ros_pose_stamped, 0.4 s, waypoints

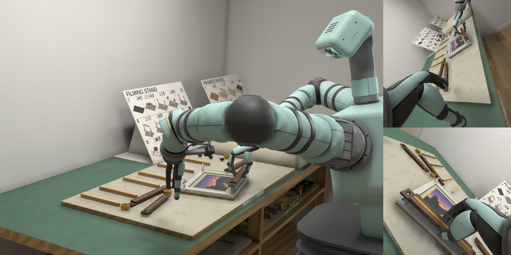R 466 -124 70, 1 3 -100, 98 18 1, 16, tips 13 26 104, 17 53 105, 3 55 104. L 453 292 131, 0 0 -100, -64 77 0, 72, tips 12 3 105, 18 -82 106, 3 -82 105. Base. Camera -218 1398 560, 48 -85 -20, -86 -50 4
right_pose: {position: {x: 0.4657, y: -0.1238, z: 0.0697}, orientation: {x: -0.638, y: -0.770, z: -0.013, w: 0.006}}
right_gripper: {position: 0.0157}
right_thumb: {thumb_x: 0.0127, thumb_y: 0.0258, thumb_z: 0.1040}
right_index: {index_x: 0.0173, index_y: 0.0535, index_z: 0.1051}
right_middle: {middle_x: 0.0032, middle_y: 0.0547, middle_z: 0.1044}
left_pose: {position: {x: 0.4530, y: 0.2917, z: 0.1309}, orientation: {x: 0.343, y: -0.939, z: 0.002, w: 0.000}}
left_gripper: {position: 0.0722}
left_thumb: {thumb_x: 0.0124, thumb_y: 0.0030, thumb_z: 0.1047}
left_index: {index_x: 0.0183, index_y: -0.0819, index_z: 0.1058}
left_middle: {middle_x: 0.0034, middle_y: -0.0818, middle_z: 0.1053}
base: {forward: 0.0000, left: 0.0000, turn_left: 0.000}

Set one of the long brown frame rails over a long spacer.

right_pose: {position: {x: 0.4657, y: -0.1233, z: 0.0665}, orientation: {x: -0.638, y: -0.770, z: -0.013, w: 0.006}}
right_gripper: {position: 0.0009}
right_thumb: {thumb_x: 0.0139, thumb_y: 0.0377, thumb_z: 0.1005}
right_index: {index_x: 0.0170, index_y: 0.0452, index_z: 0.1027}
right_middle: {middle_x: 0.0033, middle_y: 0.0514, middle_z: 0.1033}
left_pose: {position: {x: 0.4531, y: 0.2917, z: 0.1308}, orientation: {x: 0.343, y: -0.939, z: 0.001, w: 0.000}}
left_gripper: {position: 0.0717}
left_middle: {middle_x: 0.0034, middle_y: -0.0819, middle_z: 0.1058}
base: {forward: 0.0001, left: -0.0001, turn_left: 0.000}
